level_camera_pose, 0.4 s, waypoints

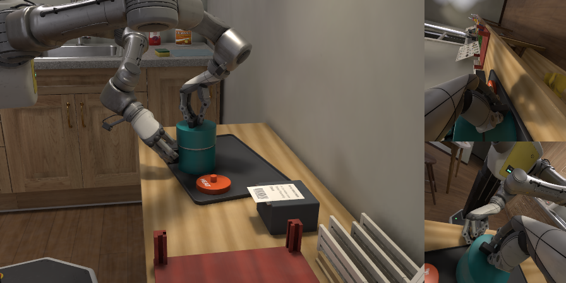R -44 386 1204, 1 100 -2, -93 1 36, 10, tips 16 36 134, 26 62 135, 6 62 135, -11 62 132. L -112 487 1181, 63 73 25, -37 0 93, 9, tips 16 -36 134, 26 -61 135, 7 -61 135, -11 -47 60. Camera 541, 0 35 94, 100 -1 0
R489596551501600498407501536010t500500500i500500500m500500500r500500500 L472622545563573525463500593009t500500500i500500500m500500500r500500500

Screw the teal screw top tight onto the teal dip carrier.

R488597552500600499472501596000t506544477i495477489m499488494r500491496 L472622545563573525463500593000t501458478i496517493m498520489
